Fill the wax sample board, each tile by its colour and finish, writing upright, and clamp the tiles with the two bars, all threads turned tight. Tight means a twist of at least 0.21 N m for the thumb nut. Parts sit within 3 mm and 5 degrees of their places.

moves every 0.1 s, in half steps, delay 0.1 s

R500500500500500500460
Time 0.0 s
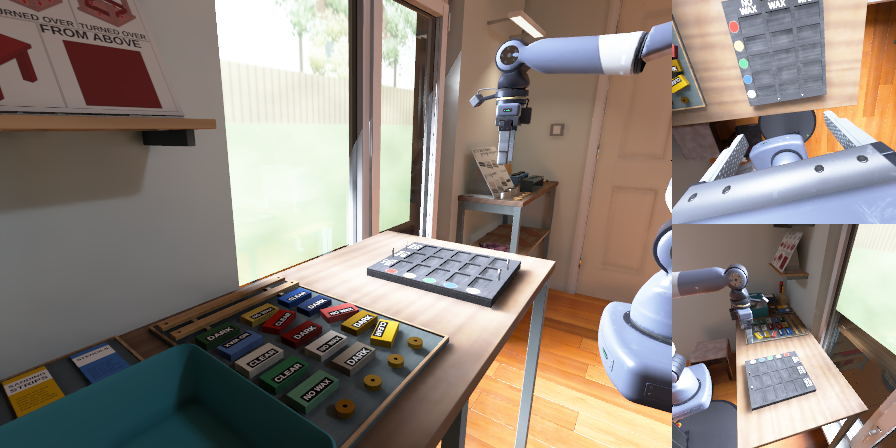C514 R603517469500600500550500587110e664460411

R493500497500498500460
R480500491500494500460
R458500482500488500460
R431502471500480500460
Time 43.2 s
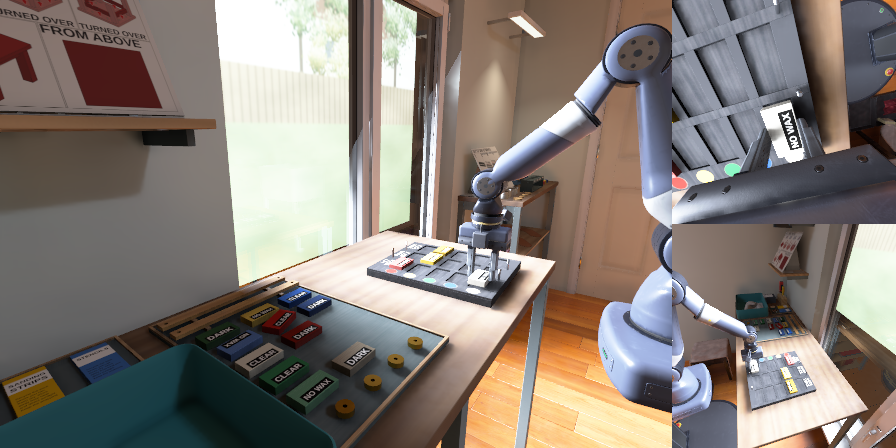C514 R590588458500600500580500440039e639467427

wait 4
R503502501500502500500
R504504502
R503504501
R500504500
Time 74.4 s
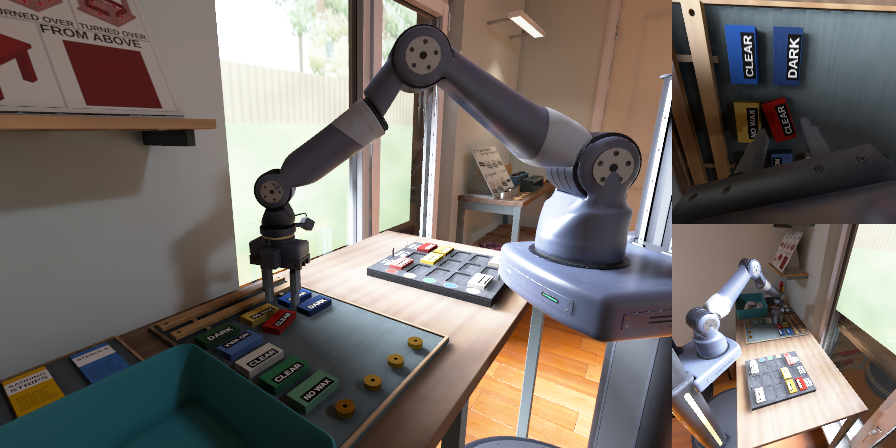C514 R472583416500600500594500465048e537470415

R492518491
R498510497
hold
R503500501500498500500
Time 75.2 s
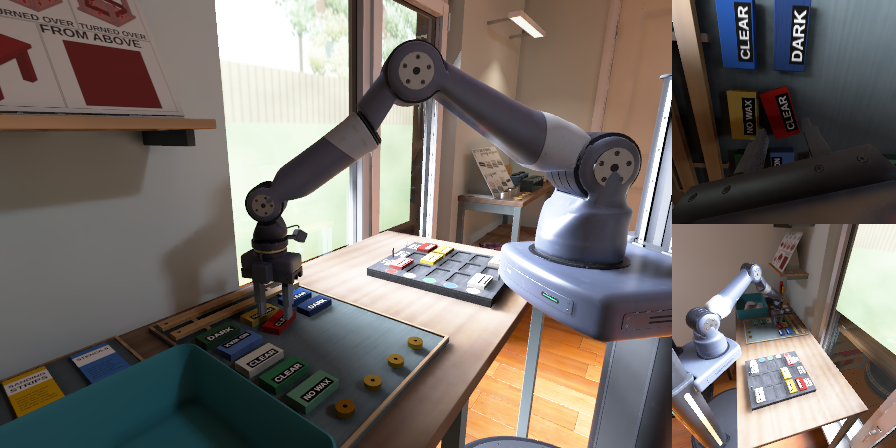C514 R470588413500600500594500466048e535475413

hold
R503498501
R504498502
R504498502
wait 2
R503508501
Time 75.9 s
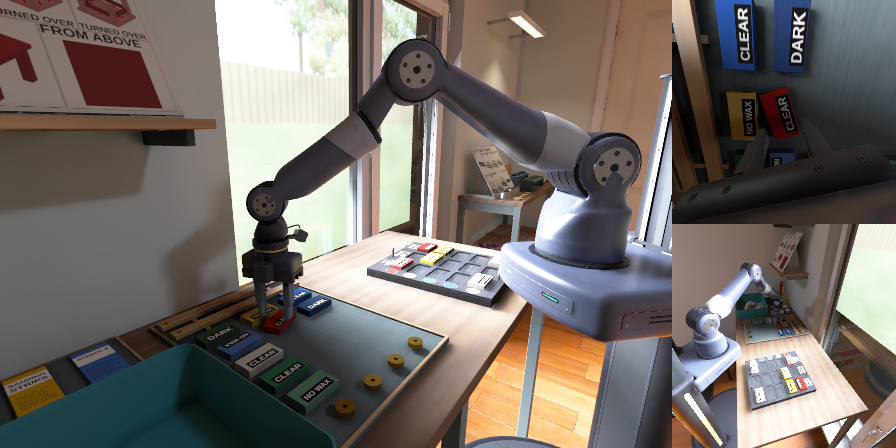C514 R470588413500600500594500466048e535475413

R503516501
R501520502
R501518502
R501514502
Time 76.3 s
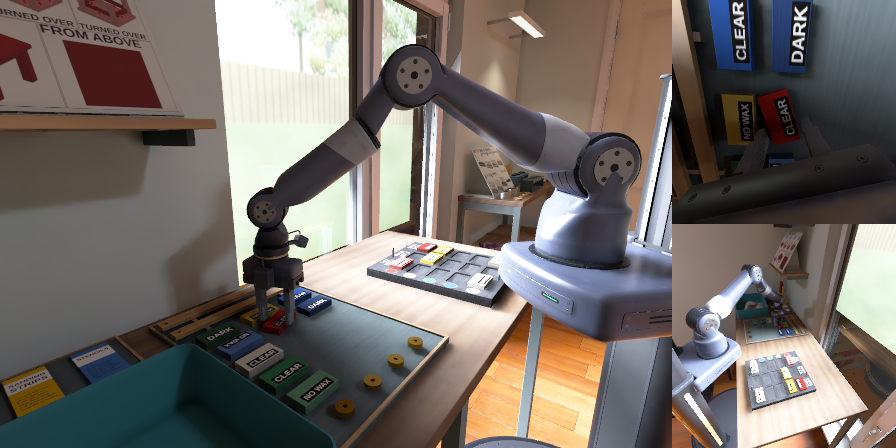C514 R470592413501600500594499466048e534477413

R501508502
hold
hold
R502498499499500503482
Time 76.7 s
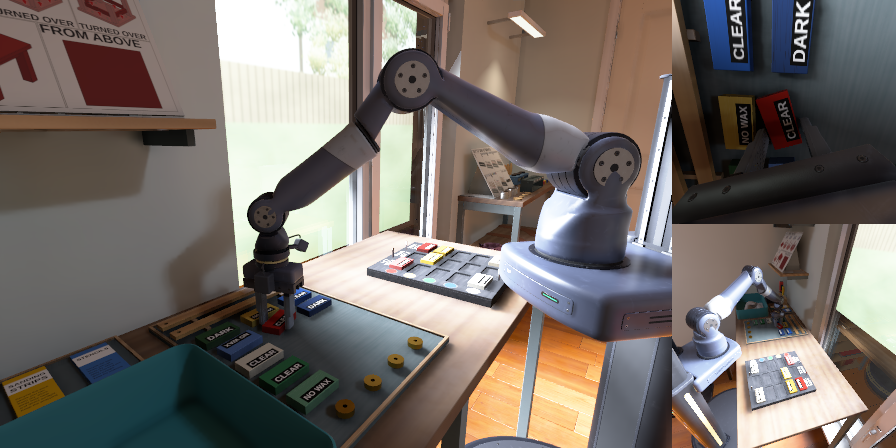C514 R470594414500600500594500466048e533478414

hold
R503500501500500500500
R501500502
hold
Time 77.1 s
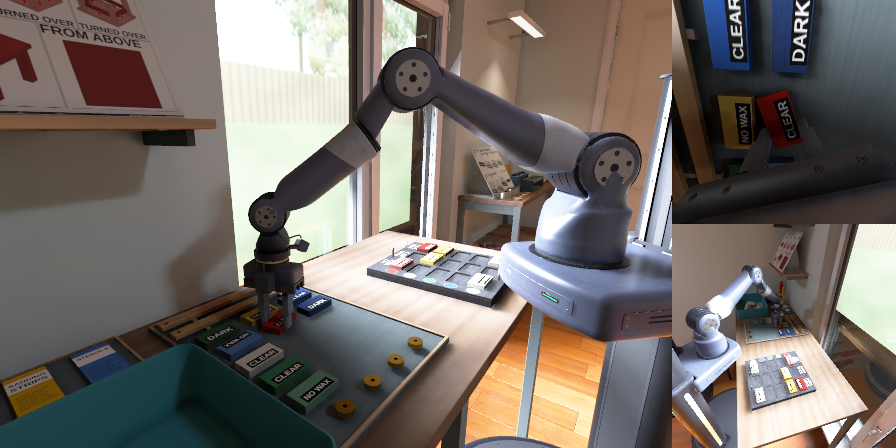C514 R470593413500600500594500466039e533478414

hold
hold
R503490501
R505478504
R517458515500502500500
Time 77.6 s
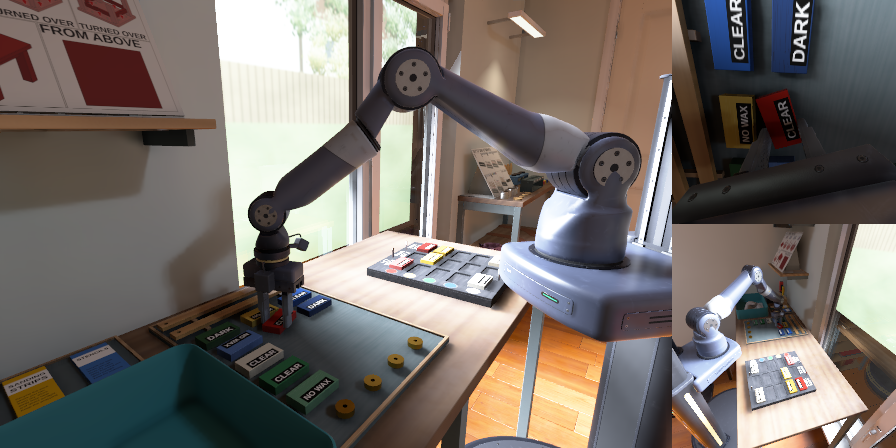C514 R470591414500600500594500466039e534476414

R531444530
R551442553500504500500
R568452572500508500500
R582470585500508500500
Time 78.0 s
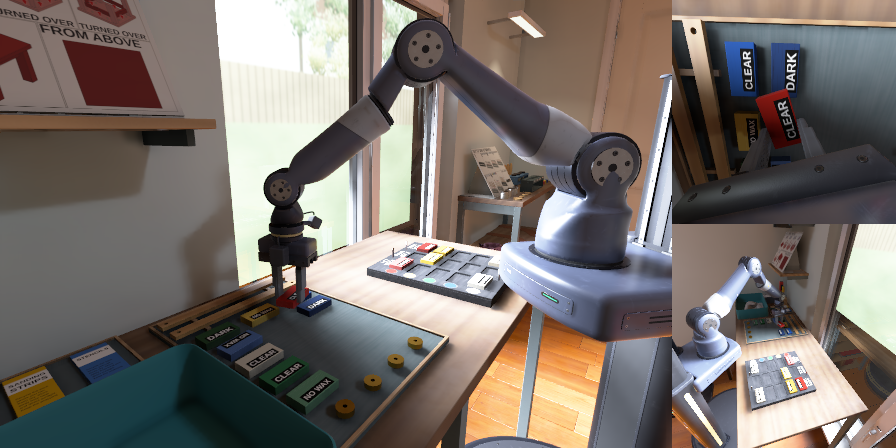C514 R478581422499600500593501464039e539466417

R589486593500508500500
R593494595501510497500
R593498595501510497500
R593500595500508500500
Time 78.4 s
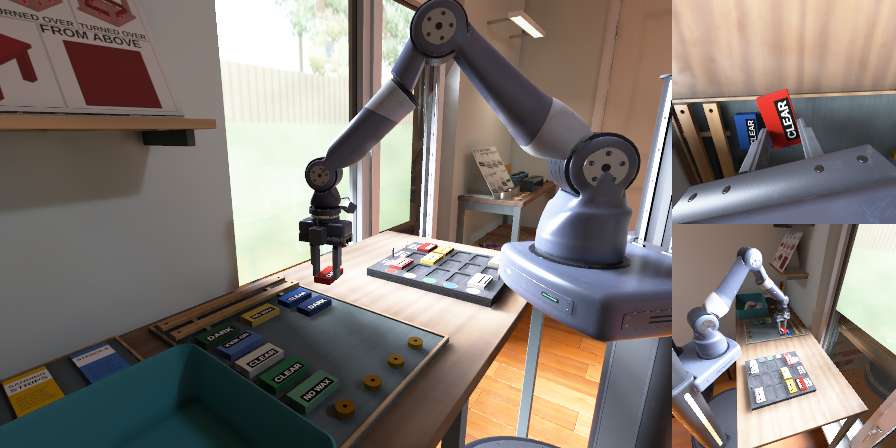C514 R497578442500600500590500457039e549455428

R594498597500508500500
R593498595502510499500
R593500595502510499500
R589498593502508499500
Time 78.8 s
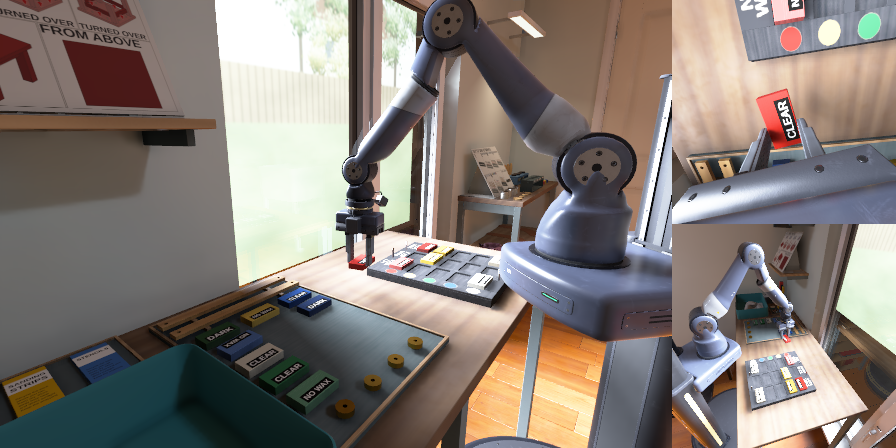C514 R518579464500600500587500451039e559450441

R590498594502508499500
R591498596500510500500
R590500594500510500500
R582500585502508499500
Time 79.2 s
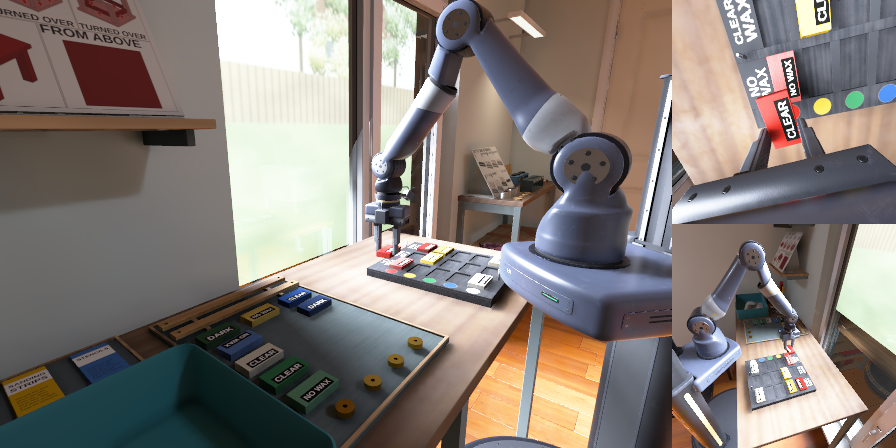C514 R537578484499600499584500445039e569447453

R577502579502508499500
R564508566502506499500
R553518556502504499500
R540528543502504499500
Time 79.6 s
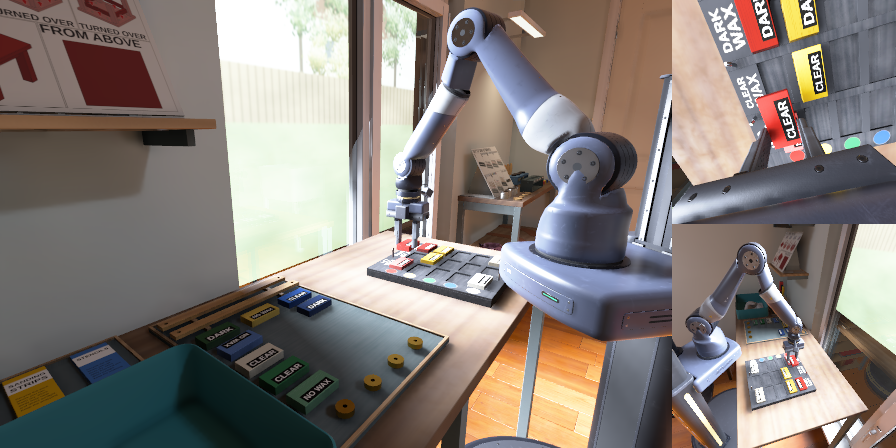C514 R552580500499600500581500441039e579448464

R531534533500504500500
R518528520
R509520511
R504510502
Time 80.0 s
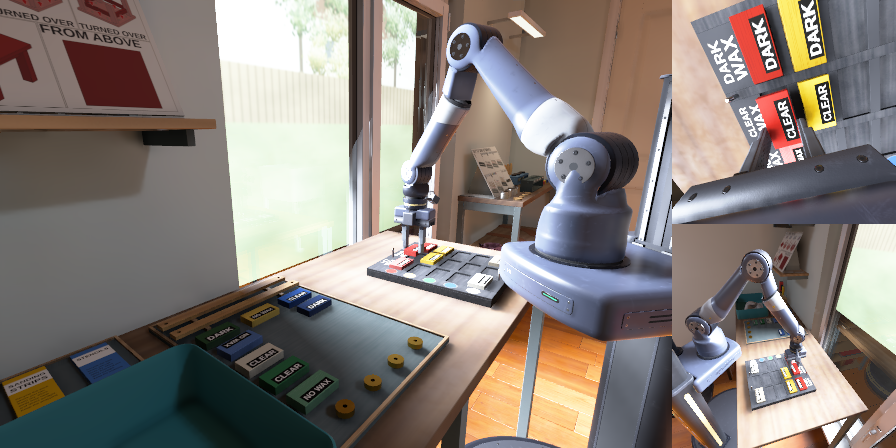C514 R558586507499600500579500439039e581453471

R502504499
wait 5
R499500498
hold
hold
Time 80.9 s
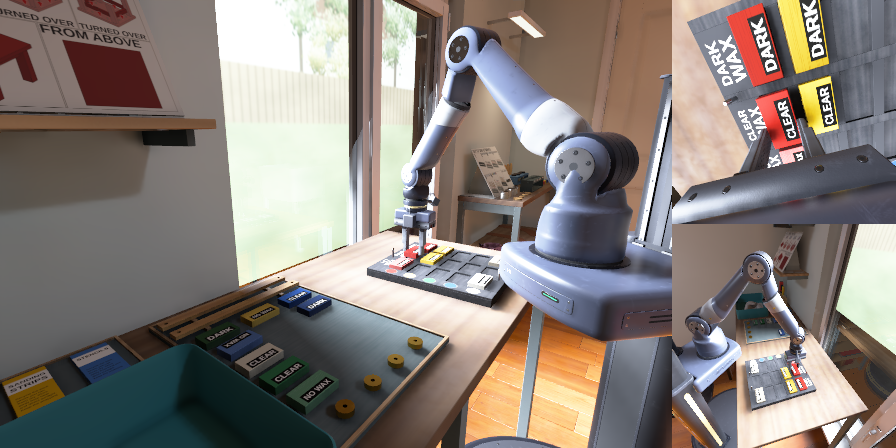C514 R558588507500600500580500439039e581455472

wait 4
R501502497
R501506497502502499500
R500508500
R500506500500500500500
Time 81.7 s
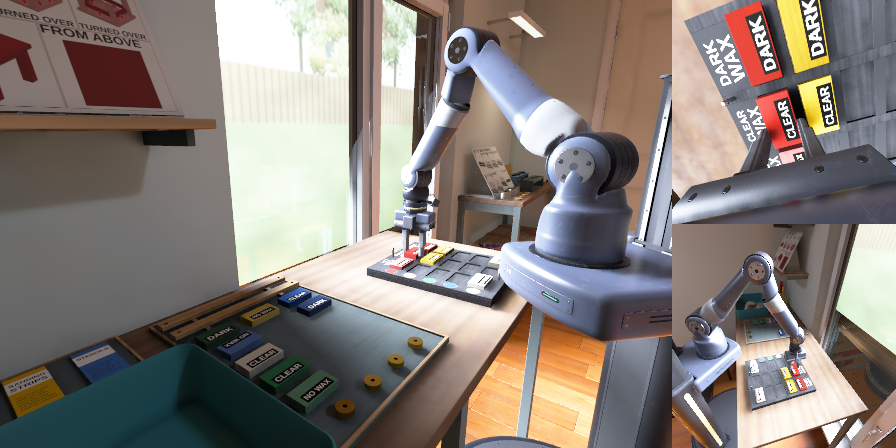C514 R558588507500600501579500439039e580455472

R500506500
R502506499
R502506499
R500504500
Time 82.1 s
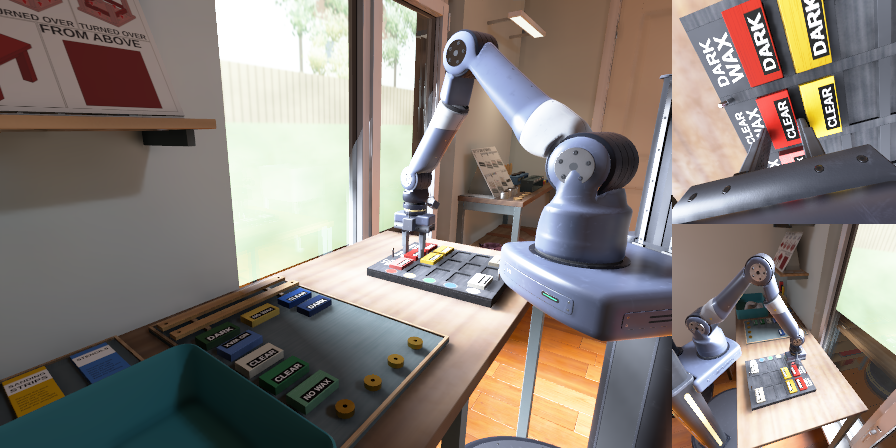C514 R558590507500600500579500439039e580456473

hold
hold
R501500497500500500510
R501500497500500500506
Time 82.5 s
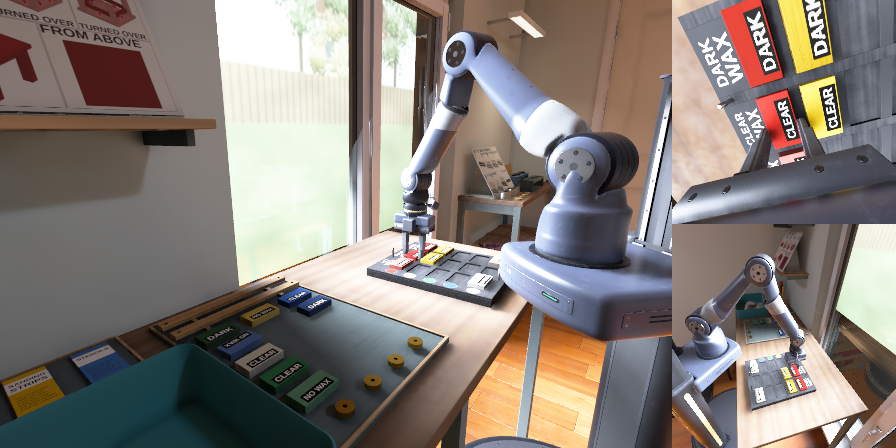C514 R558590507500600500579500439040e579457473

hold
hold
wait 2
R500490500
R498480497
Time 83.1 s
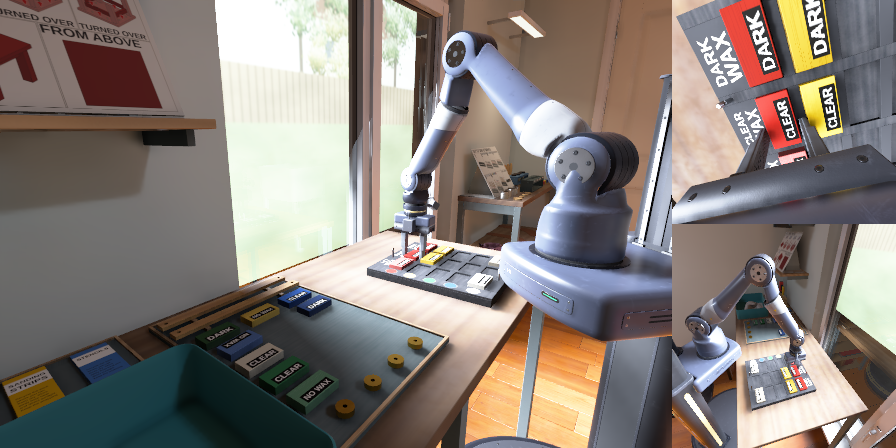C514 R558590507500600500579500439045e580456473

R487466487
R471458474
R447462456
R426476438
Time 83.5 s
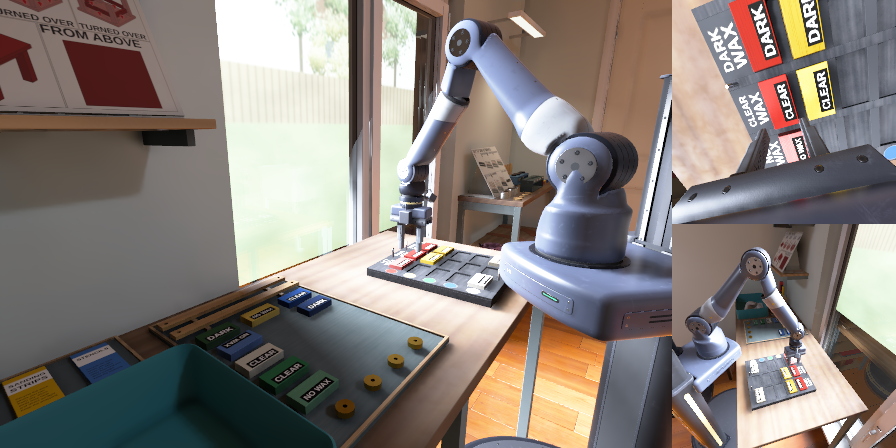C514 R553583503500600500579500439045e579452468

R411488425500502500500
R403496420500502500503
R401500417
R400500415
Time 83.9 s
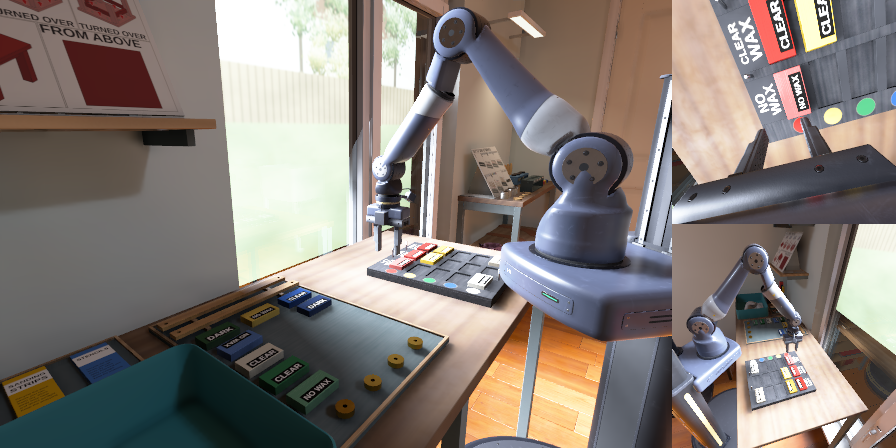C514 R531581484500600501579500438048e566451455

R398498413
R400500415
R398500416
R402500418498502501500
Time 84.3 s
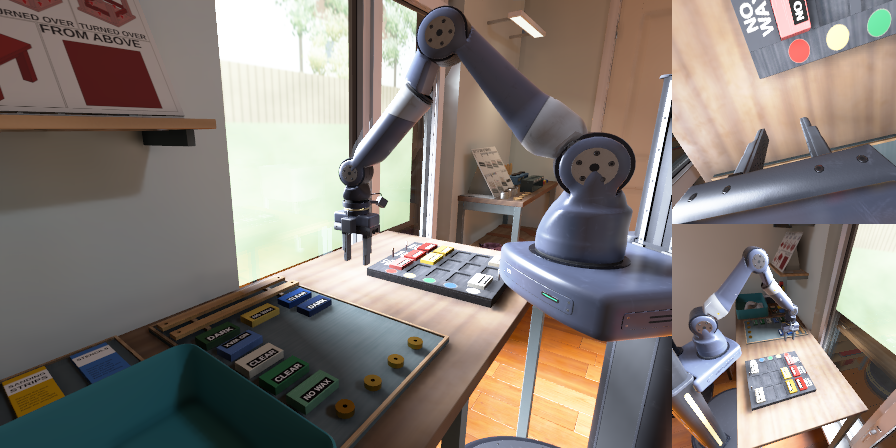C514 R509581465501600501579500438048e555454443

R398500416
R402500418
R402498418
R401498417
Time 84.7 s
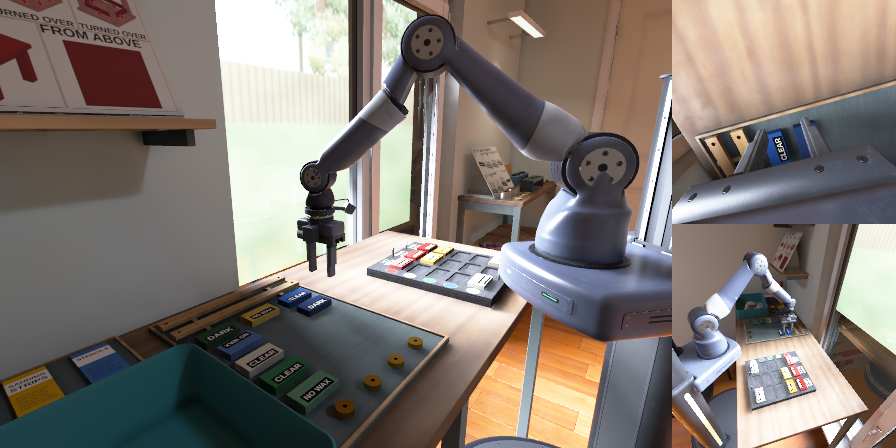C514 R489581449501600500578500438048e547460435

R407498422
R417500430
R430504440501502502500
R442510452
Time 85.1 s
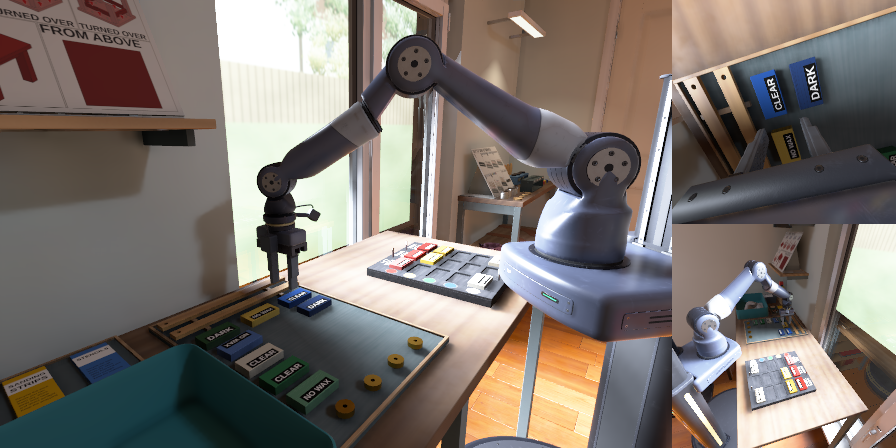C514 R469581433501600500578500437048e538470425

R454520463
R467528471498500501500
R482524483
R490518492
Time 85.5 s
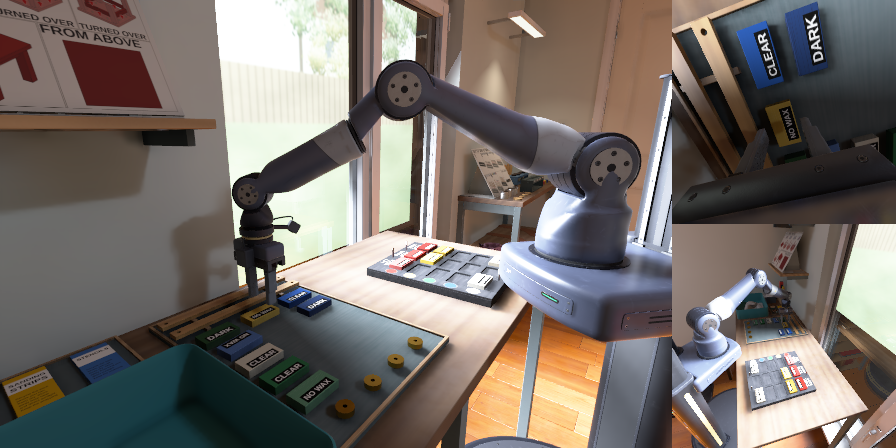C514 R460586425501600500578500437048e532481420

R496510498
hold
R501498502
hold
hold
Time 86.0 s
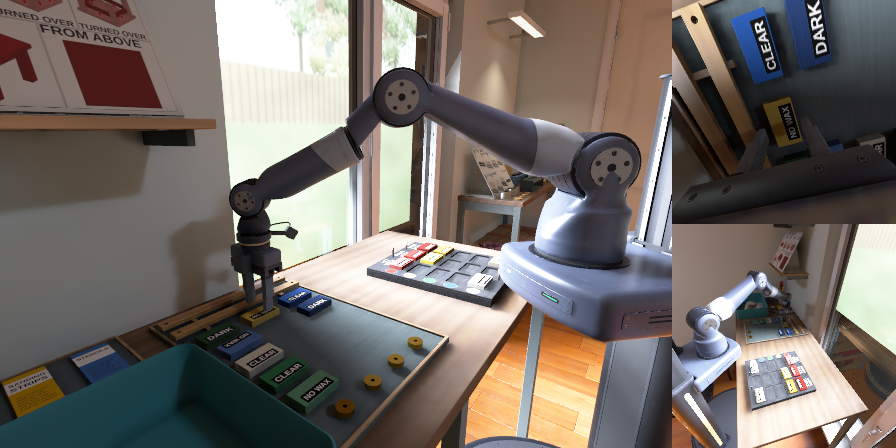C514 R459588424500600500578500437048e531484419

hold
hold
hold
R504498502
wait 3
R503508501
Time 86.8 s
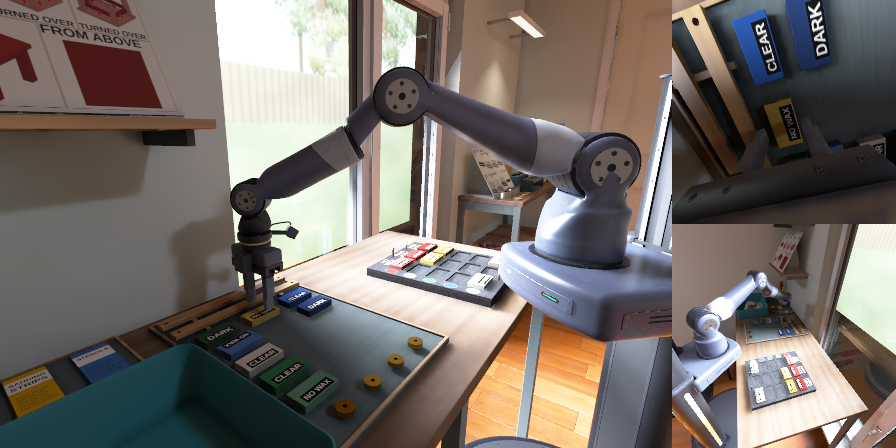C514 R460588425500600500578500437048e531484420

R503518501
R503522501
R503520501
R502514499
